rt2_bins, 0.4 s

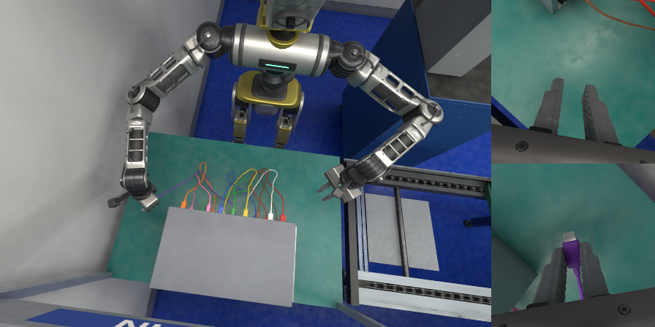R 563 -394 109, 21 -14 -97, -56 -83 0, 16. L 445 232 192, 19 -28 -94, -82 -57 0, 22. Base. Camera 666 -43 971, -35 -1 -94, -14 99 4

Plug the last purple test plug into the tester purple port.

0 97 171 183 127 127 172 255 128 128 128 128 128 128 204 128 128 128
